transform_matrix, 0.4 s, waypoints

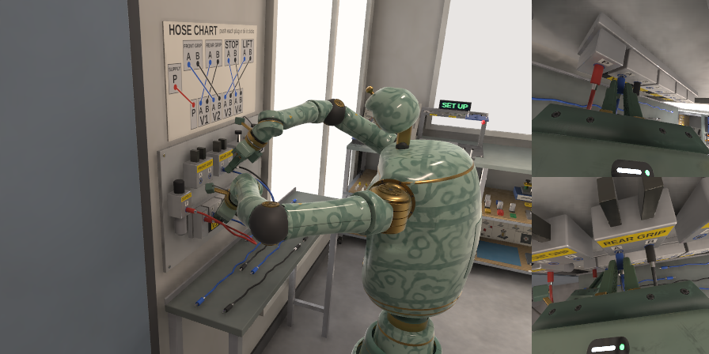R 597 91 344, 64 3 -77, 4 -100 -1, 12. L 599 161 209, 65 -38 -65, -1 -87 50, 12. Base. Camera -46 1267 773, 38 -87 -32, -91 -41 3
right matrix: 0.766 0.038 0.642 0.597 0.023 -0.999 0.031 0.091 0.643 -0.008 -0.766 0.344; gripper: 0.012
left matrix: 0.756 -0.013 0.654 0.599 0.318 -0.867 -0.384 0.161 0.572 0.498 -0.651 0.209; gripper: 0.012
base: 0.000 0.000 0.000

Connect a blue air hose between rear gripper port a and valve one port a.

right matrix: 0.760 0.045 0.649 0.617 0.025 -0.999 0.040 0.091 0.650 -0.014 -0.760 0.344; gripper: 0.000
left matrix: 0.759 -0.013 0.651 0.617 0.318 -0.865 -0.388 0.160 0.568 0.502 -0.652 0.207; gripper: 0.000
